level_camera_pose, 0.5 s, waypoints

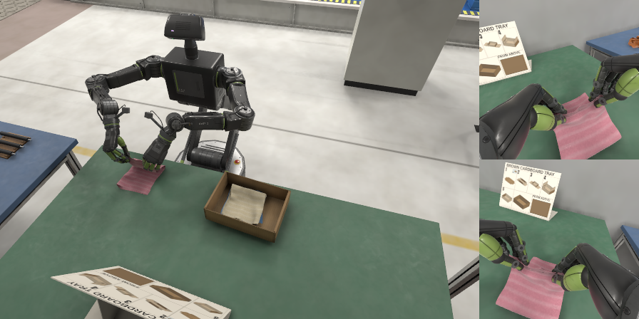R -488 913 862, 43 88 -19, -31 -5 -95, 0, tips 15 39 125, 21 51 126, 3 51 126, -12 45 121, -27 49 109. L -400 917 835, -46 88 10, 32 5 95, 0, tips 14 -40 126, 23 -51 126, 5 -54 126, -12 -53 121, -27 -49 109. Base. Camera 1014, -1 73 68, 100 2 0
R378728465543588481469495405000t500500500i500500500m500500500r500500500l500500500 L400729459454588510532505595000t500500500i500500500m500500500r500500500l500500500 B500500500

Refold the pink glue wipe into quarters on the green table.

R375736457547588492469508405001t502522491i498488495m501494497 L397737451458588521531492595000t503478492i497512495m500507496
